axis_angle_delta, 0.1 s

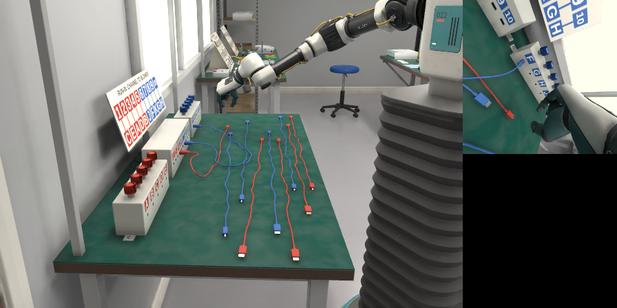R 306 -777 107, -27 -45 -85, 86 -51 0, 10, tips 15 29 124, 16 64 126, 6 44 74, -10 40 66, -21 39 59. Base. Camera 1023 711 507, -41 -84 -35, -90 45 -1

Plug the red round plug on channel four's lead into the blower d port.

position: 0.0 -0.1 -0.7; rotation: -0.28 0.89 0.36 0.1; gripper: 1.1; thumb: 0.0 -0.1 0.0; index: -0.1 0.2 0.0; middle: 0.0 0.0 -0.1; ring: 0.0 0.0 -0.1; little: 0.0 0.0 0.0
base: 0.0 0.0 0.0
